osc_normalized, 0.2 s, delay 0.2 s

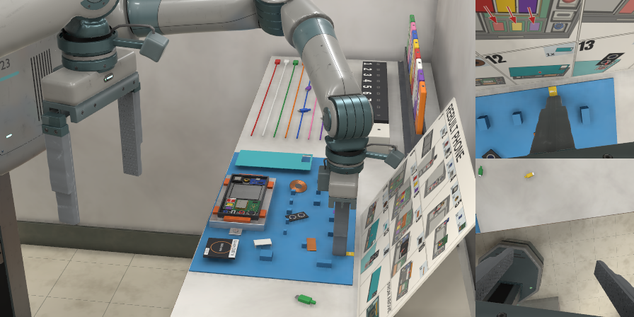R 523 -324 314, 0 0 -100, 0 -100 0, 128. L 702 122 12, -1 0 -100, 28 -96 0, 0. Base. Camera 1047 -1011 768, -39 81 -44, 90 43 -1

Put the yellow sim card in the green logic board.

[0.000, 0.000, 0.000, 0.000, 0.000, 0.000, -1.00, -0.008, -0.003, 0.019, 0.000, 0.000, 0.000, 1.00, 0.000, 0.000, 0.000]
